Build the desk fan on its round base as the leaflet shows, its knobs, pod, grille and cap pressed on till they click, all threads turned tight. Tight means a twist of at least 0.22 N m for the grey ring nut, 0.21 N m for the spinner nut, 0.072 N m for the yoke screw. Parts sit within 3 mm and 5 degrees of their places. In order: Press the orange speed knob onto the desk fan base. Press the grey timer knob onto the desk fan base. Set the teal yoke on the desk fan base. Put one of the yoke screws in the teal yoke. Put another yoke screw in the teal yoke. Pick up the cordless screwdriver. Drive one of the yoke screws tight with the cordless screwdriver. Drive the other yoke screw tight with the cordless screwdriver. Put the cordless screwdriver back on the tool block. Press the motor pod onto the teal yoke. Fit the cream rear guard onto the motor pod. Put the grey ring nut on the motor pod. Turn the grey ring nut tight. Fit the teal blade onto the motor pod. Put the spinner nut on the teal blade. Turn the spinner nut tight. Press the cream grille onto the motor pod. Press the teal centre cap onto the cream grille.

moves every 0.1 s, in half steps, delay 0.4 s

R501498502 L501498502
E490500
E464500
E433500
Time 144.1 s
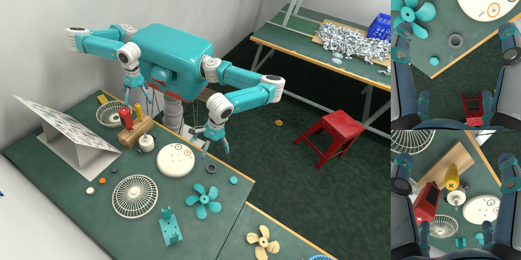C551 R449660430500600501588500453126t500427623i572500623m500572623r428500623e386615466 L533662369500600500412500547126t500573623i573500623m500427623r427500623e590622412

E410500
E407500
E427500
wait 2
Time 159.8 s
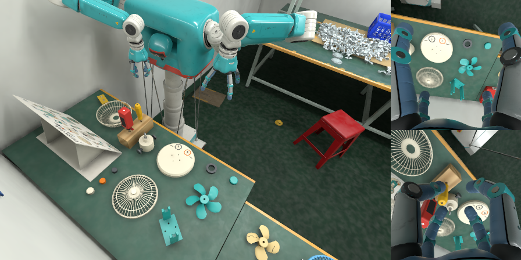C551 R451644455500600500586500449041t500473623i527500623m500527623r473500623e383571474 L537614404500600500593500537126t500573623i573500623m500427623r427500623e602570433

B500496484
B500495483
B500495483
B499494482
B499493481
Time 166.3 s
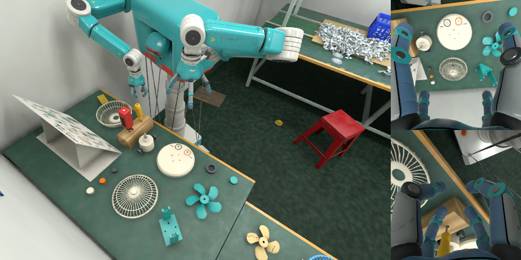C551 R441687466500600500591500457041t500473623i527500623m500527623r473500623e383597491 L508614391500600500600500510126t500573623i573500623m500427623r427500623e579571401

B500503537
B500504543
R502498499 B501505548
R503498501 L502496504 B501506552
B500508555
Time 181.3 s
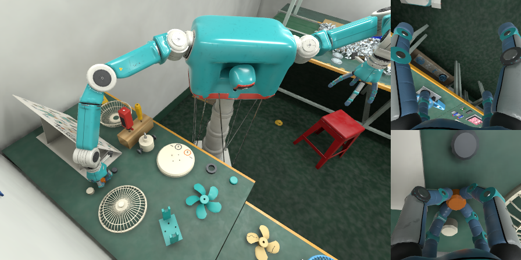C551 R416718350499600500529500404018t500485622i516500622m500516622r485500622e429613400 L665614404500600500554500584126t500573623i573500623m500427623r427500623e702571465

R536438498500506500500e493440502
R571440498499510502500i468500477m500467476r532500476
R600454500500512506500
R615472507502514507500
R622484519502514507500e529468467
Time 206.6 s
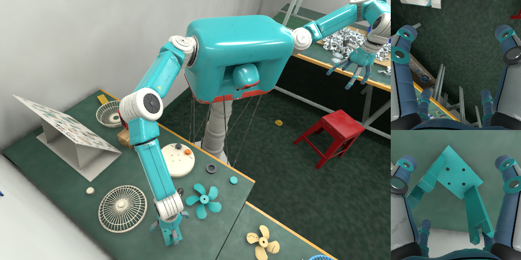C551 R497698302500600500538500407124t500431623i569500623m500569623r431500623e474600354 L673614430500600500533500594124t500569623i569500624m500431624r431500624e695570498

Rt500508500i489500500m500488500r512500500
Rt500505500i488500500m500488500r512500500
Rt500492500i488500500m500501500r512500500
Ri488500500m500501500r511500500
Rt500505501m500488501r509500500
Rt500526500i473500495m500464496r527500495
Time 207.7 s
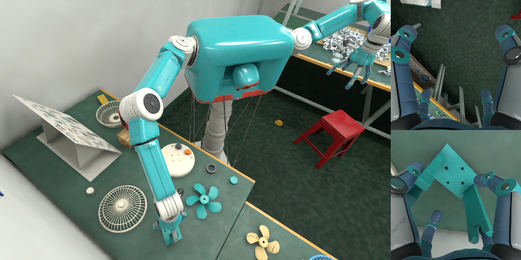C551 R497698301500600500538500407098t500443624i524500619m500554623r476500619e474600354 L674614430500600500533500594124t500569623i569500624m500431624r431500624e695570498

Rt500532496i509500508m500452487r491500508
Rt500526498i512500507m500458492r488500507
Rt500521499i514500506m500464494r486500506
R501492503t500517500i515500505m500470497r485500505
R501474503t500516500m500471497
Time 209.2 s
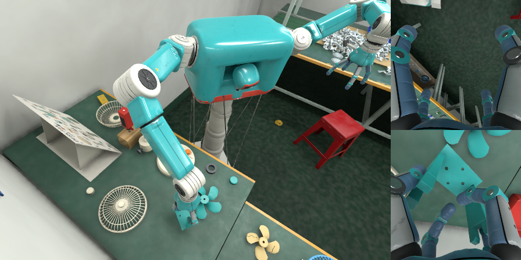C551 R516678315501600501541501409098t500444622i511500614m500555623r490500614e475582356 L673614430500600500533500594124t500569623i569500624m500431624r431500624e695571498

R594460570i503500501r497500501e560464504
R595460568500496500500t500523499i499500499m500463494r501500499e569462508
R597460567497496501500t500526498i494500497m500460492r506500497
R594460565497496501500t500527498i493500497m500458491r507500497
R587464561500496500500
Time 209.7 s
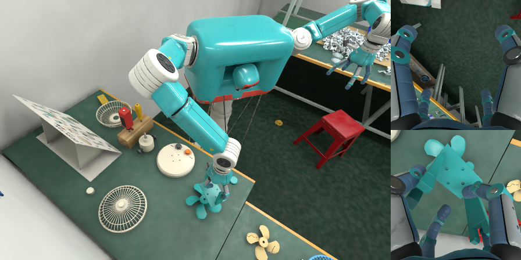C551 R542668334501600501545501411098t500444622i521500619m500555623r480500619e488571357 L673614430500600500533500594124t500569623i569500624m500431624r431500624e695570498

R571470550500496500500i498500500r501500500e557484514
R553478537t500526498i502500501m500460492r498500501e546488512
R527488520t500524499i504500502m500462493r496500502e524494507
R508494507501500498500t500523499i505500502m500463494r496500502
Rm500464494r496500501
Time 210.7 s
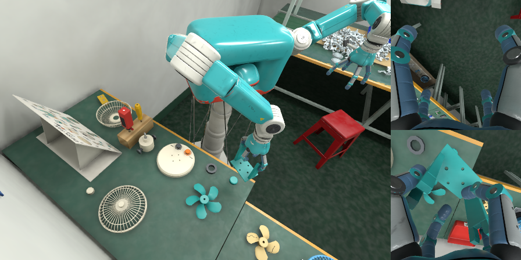C551 R570658353501600500548500412098t500444622i519500619m500555623r481500618e509564361 L673614430500600500533500594124t500569623i569500624m500431624r431500624e695570498

Ri497500499 B499499465
R498496504i499500500m500460492r501500500 L499498502 B499498456
R497498501t500525499i502500501m500461493r498500501 L499498497 B498497448
Rt500524499i503500502m500462494r497500502 B498496440
Rt500523499i504500502m500463494r496500502 B499495432
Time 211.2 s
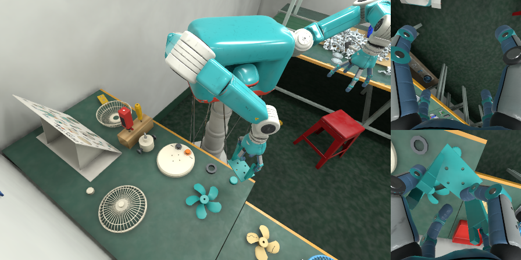C551 R563658353501600500543500410098t500444622i515500617m500555623r485500616e504564365 L672614423500600500539500592124t500569623i569500624m500431624r431500624e698570490

Rm500464494 B498493428
R498498499 L498498499 B498491424
Rm500465494r499500500 L498498500 B498489419
B498487418
B497485419
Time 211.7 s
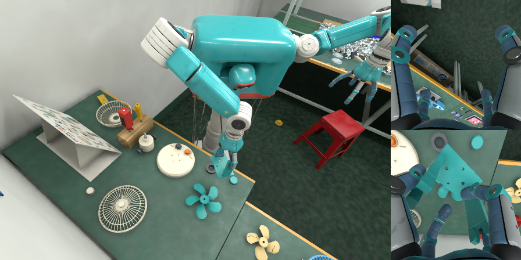C551 R542658355500600500522500402098t500444622i519500619m500555623r482500618e486564380 L663614400500600500558500581124t500569623i569500624m500431624r431500624e703571460

R500496502t500524499i499500499m500463494r501500499 B497482422
B496479427
B496477429
Rt500525498i498500499m500461492r502500499 B496475432
Rt500526498 B496472441
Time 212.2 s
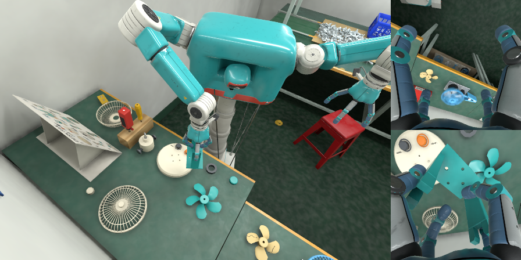C551 R513658365500600500492500400098t500444622i519500619m500555623r482500618e467564405 L642614372500600500580500561124t500569623i569500624m500431624r431500624e698571416

Ri498500499m500460492r502500499 L500498502 B496470449
B496468457
Rm500461492 B495466467
Rt500525499i501500501m500462493r499500501 B495465474
L506496504 B495464474
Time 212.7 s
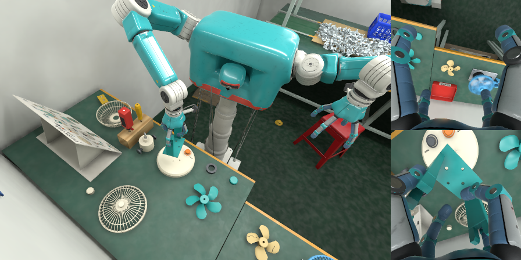C551 R493658379500600500468500405098t500444622i517500617m500555623r484500617e458564429 L619614353500600500592500539124t500569623i569500624m500431624r431500624e685571382

R501496502 B496463483
Rt500524499i502500501m500463494r499500501
Rt500523499m500464494r498500501
R503496503
hold
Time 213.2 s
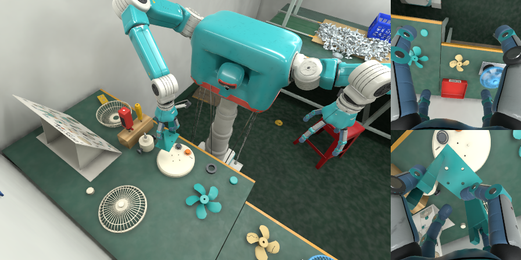C551 R487658384500600500460500408098t500444622i517500618m500555623r483500618e457564436 L612614349500600500595500532124t500569623i569500624m500431624r431500624e679571373

hold
L501498502
Rt500524499i500500499r501500499
hold
hold
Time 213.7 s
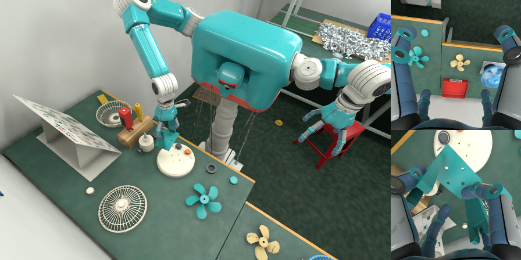C551 R487658385500600500460500408098t500444622i519500619m500555623r482500618e457564438 L611614349500600500595500531124t500569623i569500624m500431624r431500624e679571373

Rt500526498i498500499m500461492r502500499 B500500500
R500504500i497500499m500460492r503500499e482528503 L500504500e501504502
R501518502t500527498e456572510 L502518504e500516504
R502534504r501500500e450604510 L502534504e501528506
R498546501t500526499i500500501m500461493e456616510 L501544502e499530509
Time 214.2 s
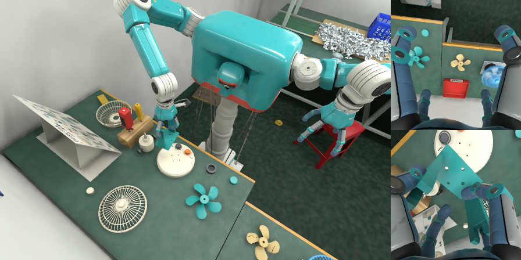C551 R487658385500600500460500409098t500444622i518500617m500556623r483500617e457564438 L611614349500600500595500531124t500569623i569500624m500431624r431500624e679571373

R499548498t500525499i502500501m500462493r498500501e464616507 L502548499e500530511
R500542500e473608507 L503542501e499530509
R501530502t500524499i502500501m500464494r498500501e479598507 L502532504e498532505
R501516502t500523499i502500501r498500501e483584507 L502516504e498526505
Re491550504
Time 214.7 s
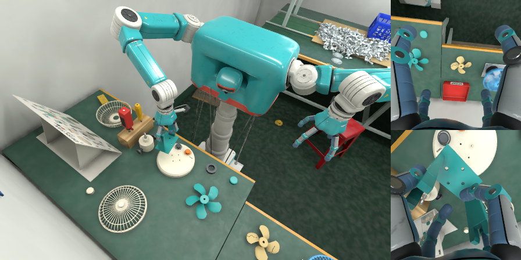C551 R487669385501600500460500409098t500444622i517500617m500556623r485500617e446590440 L611624349500600500595500530124t500569623i569500624m500431624r431500624e679577374

R500496500
hold
hold
R503500501500498500500
R504502500500486500500
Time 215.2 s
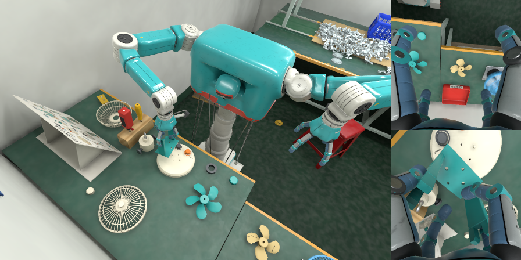C551 R487673385501600500460500409098t500444622i519500618m500556623r482500618e443607442 L611629349500600500595500531124t500569623i569500624m500431624r431500624e679582375

R506504499500472500500
R511508495501458502500
R515512494501448502500
R517516495500440500500 L500498500
R516518497500438500500
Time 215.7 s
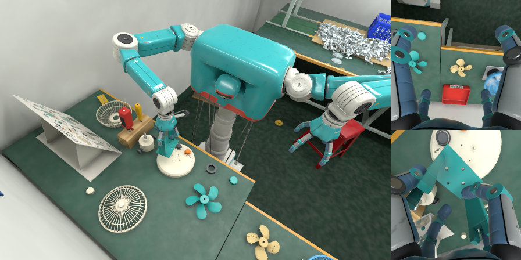C551 R488674385501600500470500405098t500444622i519500619m500556623r482500618e443608441 L611629349500600500595500530124t500569623i569500624m500431624r431500624e679582375

R516518497498438501500
R518518497500438500500
R519516499500438500500
R519514499501438502500
R516516497501440502500
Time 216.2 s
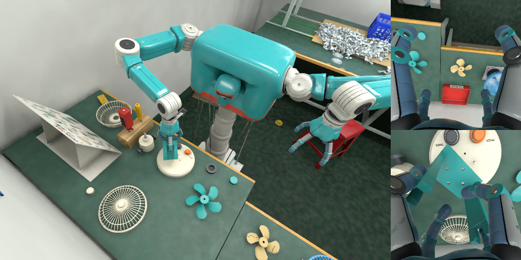C551 R492679383500600500524500403098t500444622i519500619m500556623r482500618e445612438 L611629349500600500595500531124t500569623i569500624m500431624r431500624e679583375

R514518496500442500500e511504489
R508516499500452500500e508504492
R504512500500466500500
R503506501500482500500
hold
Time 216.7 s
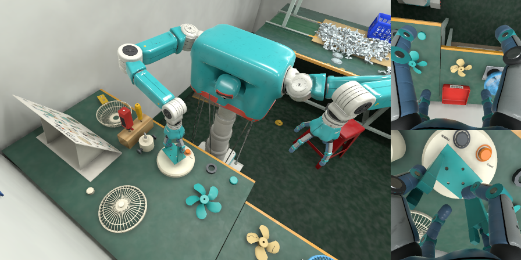C551 R496684382500600500573500431098t500444622i519500619m500556623r482500618e448615434 L611629349500600500595500531124t500569623i569500624m500431624r431500624e679582375

hold
R505514502497500499500
R509528505
R507528506
R503518501
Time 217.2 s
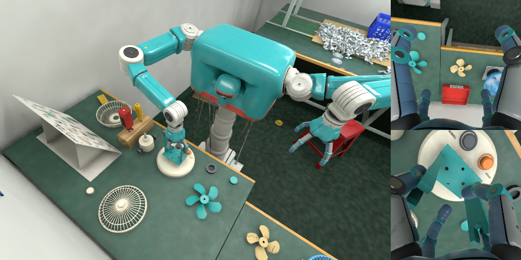C551 R497686382500600500583500444098t500444622i519500619m500556623r482500618e449616434 L611629349500600500595500531124t500569623i569500624m500431624r431500624e679582375

R500510500
hold
hold
Rt500512501m500481500
R501498502t500499500m500500501
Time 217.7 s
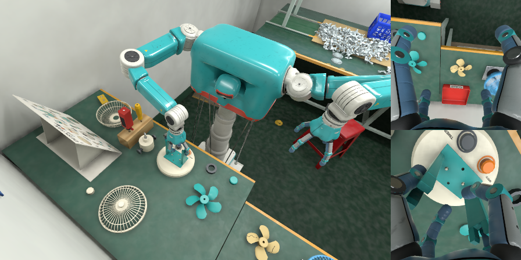C551 R498692382501600499583499444098t500444622i519500619m500556623r482500618e449620434 L611629349500600500595500531124t500569623i569500624m500431624r431500624e679582375

Rt500498500i502500500m500501500r498500500
Rt500497500i503500500m500502500r497500500
Rt500497500i505500501m500503500r495500501
R500494500t500494500i514500503m500507500r486500503
R500480500t500488500i533500505m500515500r467500505
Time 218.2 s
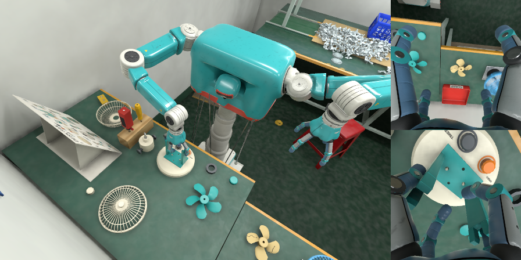C551 R498692382501600499583499444102t500442622i519500619m500558623r482500618e449620434 L611629349500600500595500531124t500569623i569500624m500431624r431500624e679582375

R500464500t500488500i539500504m500512500r460500504
R501446502t500494500i532500501r467500502
R499428503t500502500m500501500r481500499
R487414510499504498500t500506501i508500499m500497501r492500499
R473406518499510498500m500495500e475442532
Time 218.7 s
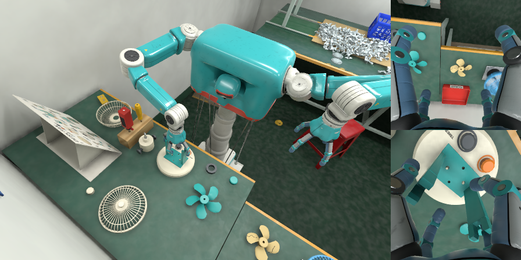C551 R498689382500600499583499444126t500430623i547500624m500571623r454500624e449618434 L611629349500600500595500531124t500569623i569500624m500431624r431500624e679582375

R464410524500512500500m500494500r498500500
R464418524501512502500t500501500
R471436519503510501500m500498500
R480454515503506501500
R491476508
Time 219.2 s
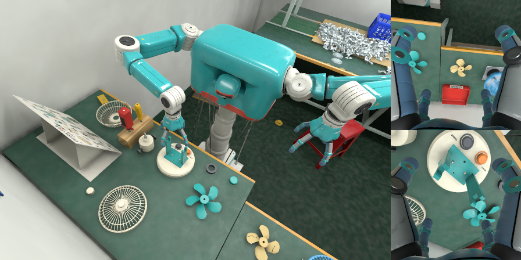C551 R493667385501600498579498439121t500434623i565500623m500568623r435500623e444605440 L611629349500600500595500531124t500569623i569500624m500431624r431500624e679582375

R497490503
hold
R500498500
hold
hold
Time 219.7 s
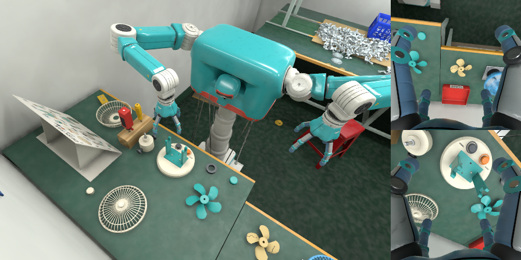C551 R488657388500600500576500436118t500434623i566500623m500566623r434500624e442599445 L611629349500600500595500531124t500569623i569500624m500431624r431500624e679582375

Ri502500499r498500499
Rt500498500i510500497m500502500r491500497
Rt500495500i519500493m500505500r483500494
Rt500494500i521500491m500506500r476500489
Rt500495500i521500488m500505500r481500490
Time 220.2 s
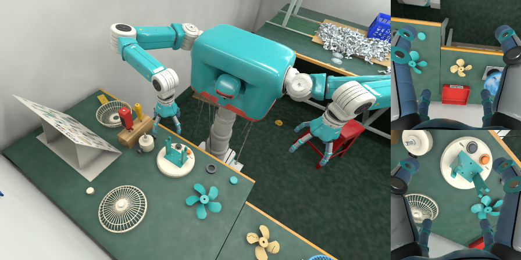C551 R488657388500600500576500436118t500434623i566500623m500566623r434500623e442599445 L611629349500600500595500531124t500569623i569500624m500431624r431500624e679582375

Ri514500491r487500492
hold
Rr496500497
Ri502500498r497500497
R492492508t500509500i501500499m500491500
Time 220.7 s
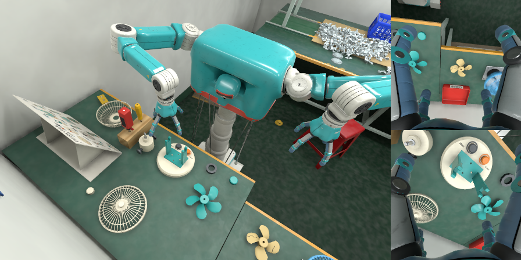C551 R488657388500600500576500436126t500427623i592500612m500573623r409500612e442599445 L611629349500600500595500531124t500569623i569500624m500431624r431500624e679582375

R479482517498496501500t500512500m500488500
R460480530498492501500t500511500m500489500
R443488544498490501500t500509499m500490499
R432496550497490503500t500506500m500490500
R427502554497490503500t500505500m500489500e464498580
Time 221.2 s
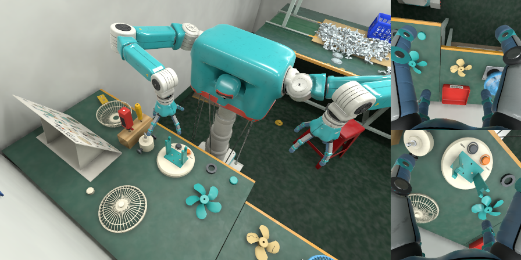C551 R486655390500600499577500436117t500435624i596500609m500565624r405500609e440599447 L612629349500600500595500531124t500569623i569500624m500431624r431500624e679582375

R428504556497488503500t500505500m500489500e469496585
R428508556497488503500t500506499m500489499
R430508556495490504500t500507500m500489496
R431506557495490504500t500508500m500488492
R432504559497488503500t500508500m500487489
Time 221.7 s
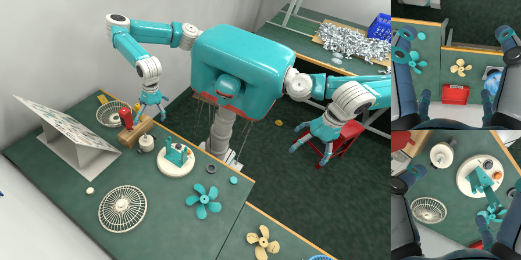C551 R468655403498600496583499445092t500445623i596500608m500550623r404500608e431598467 L611629349500600500595500531124t500569623i569500624m500431624r431500624e679582375

R432504559497488503500t500508497m500488491
R432506559498490505500t500508495m500489495
R432506561498490505500t500510492m500489498
R435506562497488503500t500512490m500488499
R435508562497488503500t500511493m500495500
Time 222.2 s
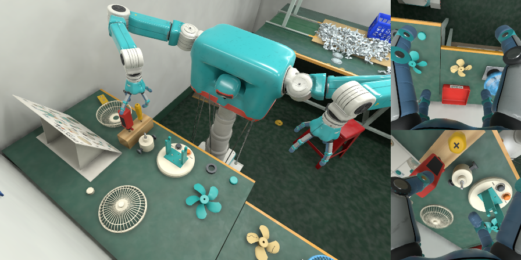C551 R449657418496600492589500454061t500457623i596500608m500531613r404500608e427599491 L612629349500600500595500531124t500569623i569500624m500431624r431500624e679582375

R435512562499490503500t500508496m500495500
R437516561499490503500t500506499m500496500 L500498500
R439522561499488503500t500505500
R439526561498488501500t500505500m500498500
R438530559498490501500t500506500
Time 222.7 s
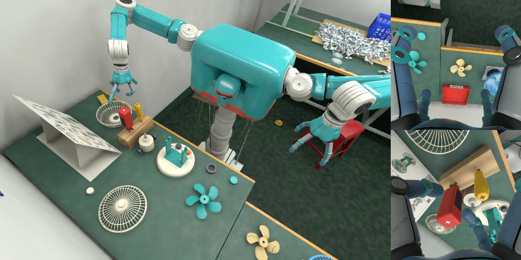C551 R430660434494599489593502463033t500473612i596500608m500520611r404500608e431597513 L612629349500600500595500531124t500569623i569500624m500431624r431500624e679582375

R442534557500490500500t500505500
R443540556500488500500t500502500
R443544555500488500500t500502498i499500501m500495497r500500501
R444546552500488500500t500502500i501500500m500499500
R446548551500488500500t500503499i499500501m500496498
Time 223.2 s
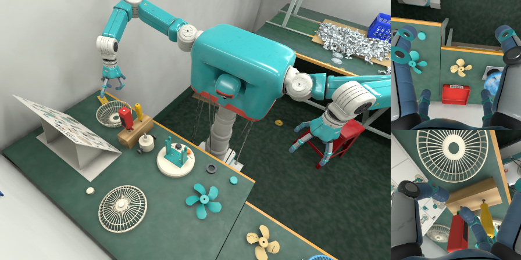C551 R414668450494599487596502473022t500481611i596500608m500516611r404500608e436596525 L611629349500600500595500531124t500569623i569500624m500431624r431500624e679582375

R447552549500490500500t500501501i501500500m500502501
R450554547500490500500
R452556546500490500500
R451558544500494500500i501500499
R454564541e482530477
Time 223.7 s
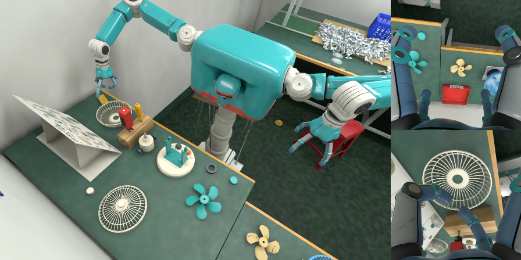C551 R398682464496599486599501483016t500484611i595500610m500514610r404500609e437598527 L611629349500600500595500531124t500569623i569500624m500431624r431500624e679582375

R459566537502500499500e482530473
R467562529r500500499
R478556520
R490540513r499500499
hold
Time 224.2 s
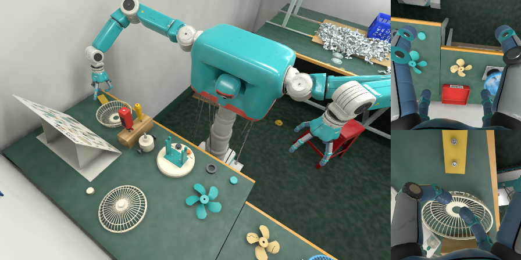C551 R385699476498599486599501488019t500484611i596500608m500516611r404500609e433605522 L611629349500600500595500531124t500569623i569500624m500431624r431500624e679582375

R500500500500500500500
hold
hold
R500508494
R497520488499502498500
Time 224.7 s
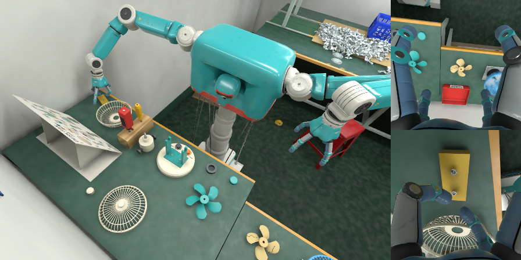C551 R382708479498599486599501488019t500484611i596500608m500516611r403500608e431611519 L611629349500600500595500531124t500569623i569500624m500431624r431500624e679582375

R498526490
R498524496
R500520500
R501514502
R500508500
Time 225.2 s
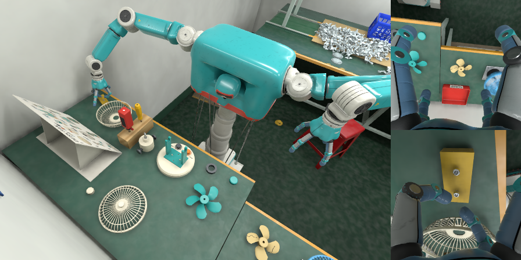C551 R382712477499599486599499487019t500484611i596500608m500516611r403500608e430614517 L611629349500600500595500531124t500569623i569500624m500431624r431500624e679582375

hold
hold
hold
R501498502
R501500502
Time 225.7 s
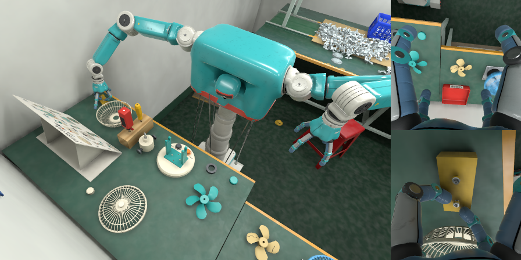C551 R382716477499599486599500487019t500484611i596500608m500516611r403500608e429617515 L611629349500600500595500531124t500569623i569500624m500431624r431500624e679582375

R501502502501500502500
R501502502
hold
hold
hold
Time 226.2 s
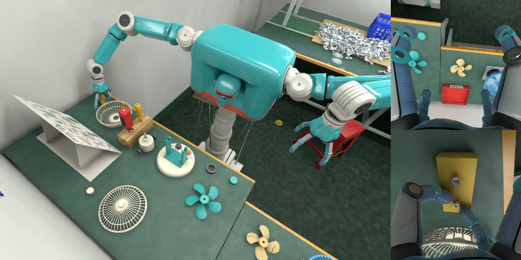C551 R382717477498599486599500487019t500484611i596500608m500516611r403500608e429617515 L611629349500600500595500531124t500569623i569500624m500431624r431500624e679582375

R500496500
R500494500
hold
hold
hold
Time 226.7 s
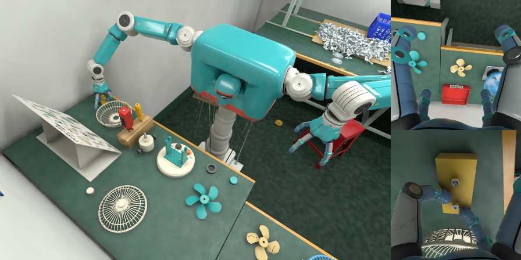C551 R382717477498599486599500487019t500484611i596500608m500516611r403500608e429617515 L611629349500600500595500531124t500569623i569500624m500431624r431500624e679582375

R500500500
R498502501
hold
hold
hold
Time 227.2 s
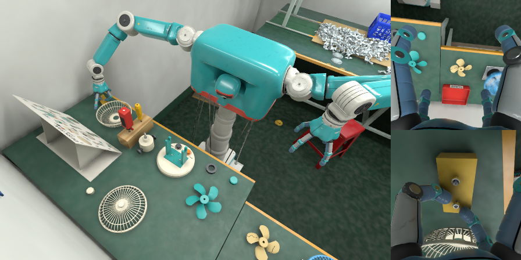C551 R382717477498599486599500487019t500484611i596500608m500516611r403500608e429617515 L611629349500600500595500531124t500569623i569500624m500431624r431500624e679582375

Rt500505500m500496501
hold
R500498500t500505500m500495500
Rt500505500m500495500
Rt500505500m500495500
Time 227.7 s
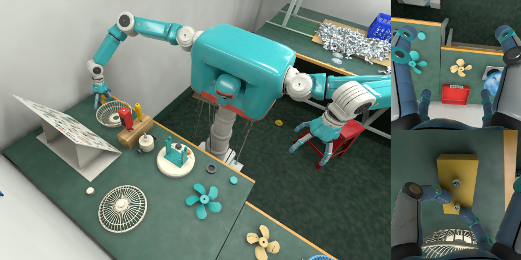C551 R382717477498599486599500487018t500485611i596500608m500515611r403500608e429617515 L611629349500600500595500531124t500569623i569500624m500431624r431500624e679582375

Rt500505500m500497500
Rt500501499i498500501m500498498r502500502
Rt500500498i496500503r504500503
Ri496500504
Ri498500502r503500502
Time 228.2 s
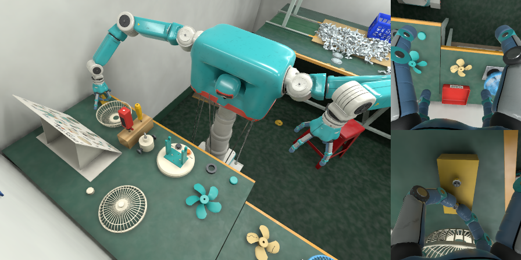C551 R381717477498599486599501487005t500492612i596500608m500510612r403500608e429617515 L612629349500600500595500531124t500569623i569500624m500431624r431500624e679582375

Ri497500503r503500502
hold
hold
R500490500i501500499r501500501
R500484500
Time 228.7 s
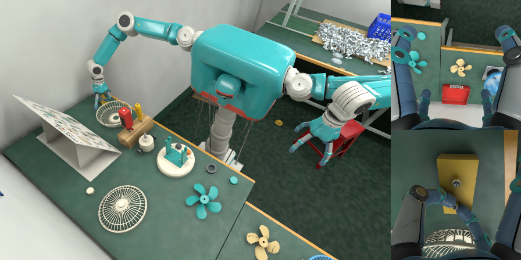C551 R382717477498599486599500487006t500491611i593500612m500510611r408500612e429617515 L611629349500600500595500531124t500569623i569500624m500431624r431500624e679582375

R500480500
R503476501500502500500
R506458498501516497500
R512436493502532495500
R530416483502546490500
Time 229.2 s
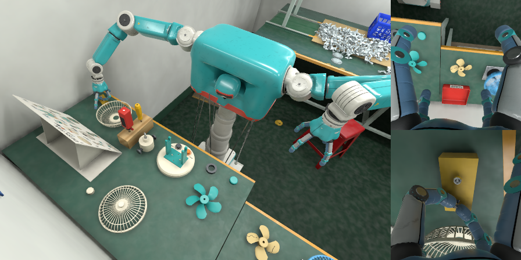C551 R381715477498599486599500487005t500491611i591500613m500510610r410500613e429616516 L611629349500600500595500531124t500569623i569500624m500431624r431500624e679582375

R546404474505558487500
R557402465505564487500
R566408457505568487500
R573414452507568486500
R576420448509566485500
